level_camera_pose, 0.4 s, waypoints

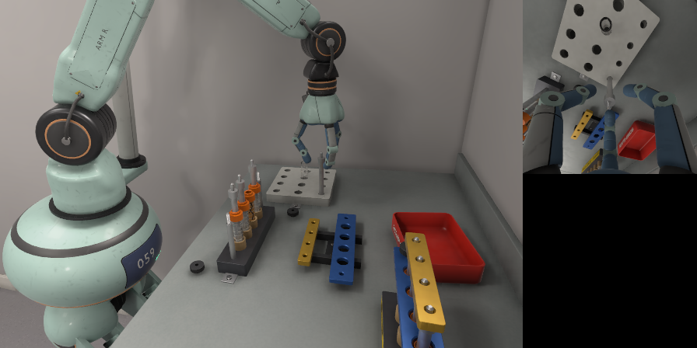R 117 291 707, 0 100 2, 96 1 -28, 45, tips 0 -31 146, 26 15 146, -26 15 146. Base. Camera 406, -3 41 91, 100 7 0
R529573427500600502596501472045t500500500i500500500m500500500 B500500500

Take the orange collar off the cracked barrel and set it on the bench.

R529565426500600502596501472046t500499500
